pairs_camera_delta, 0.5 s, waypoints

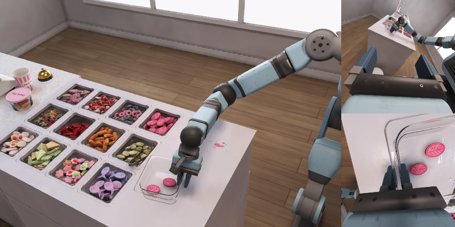R 45 236 1153, -15 92 36, -95 -24 22, 15. L 652 215 753, -88 -18 43, 40 -77 50, 94. Camera 966, -8 -77 -63

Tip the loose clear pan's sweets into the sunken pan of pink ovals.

R: position x=-4 y=-27 z=-20 rotation rx=+0.2 ry=+2.4 rz=+1.6 grip=-15
